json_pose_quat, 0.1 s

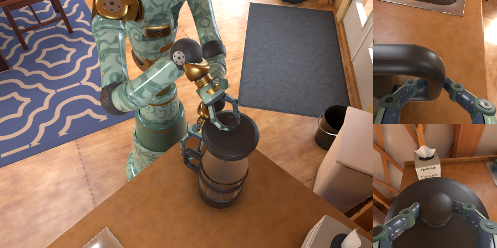R 532 -216 323, 82 0 -58, -1 -100 0, 24, tips 0 -17 95, 0 18 96. L 420 -237 84, 18 -80 -57, -97 -22 0, 11, tips 0 12 97, 0 -10 97. Camera 742 -564 827, -43 43 -79, 70 71 1
{"right": {"position": [0.532, -0.216, 0.323], "rotation": [0.001, 0.888, -0.003, 0.460], "gripper": 0.024, "thumb": [0.000, -0.017, 0.095], "index": [0.000, 0.018, 0.096]}, "left": {"position": [0.420, -0.237, 0.084], "rotation": [0.290, 0.694, -0.552, 0.361], "gripper": 0.011, "thumb": [0.000, 0.012, 0.097], "index": [0.000, -0.010, 0.097]}}

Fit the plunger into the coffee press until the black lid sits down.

{"right": {"position": [0.532, -0.216, 0.308], "rotation": [0.000, 0.888, -0.003, 0.460], "gripper": 0.009, "thumb": [0.000, 0.013, 0.076], "index": [0.000, -0.023, 0.061]}, "left": {"position": [0.419, -0.237, 0.083], "gripper": 0.000, "thumb": [0.000, 0.008, 0.095], "index": [0.000, -0.003, 0.094]}}
